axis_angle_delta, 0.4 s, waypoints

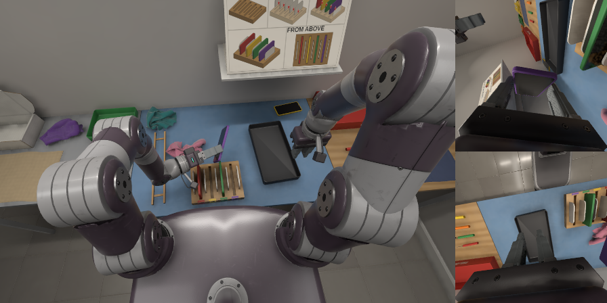R 320 -257 1089, 0 0 -100, -7 100 0, 24. L 396 23 996, 46 -87 -16, 34 34 -88, 70. Base. Head -3 60. Camera 7 -4 1666, 50 -3 -87, -5 -100 0

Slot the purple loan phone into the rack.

right position: 3.9 6.5 -1.9; rotation: 0.78 -0.62 -0.04 0.5
left position: -1.3 -0.7 -1.2; rotation: -0.70 0.49 0.52 14.8; gripper: 5.6
base: 0.0 0.0 0.0
head: -0.1 -0.1
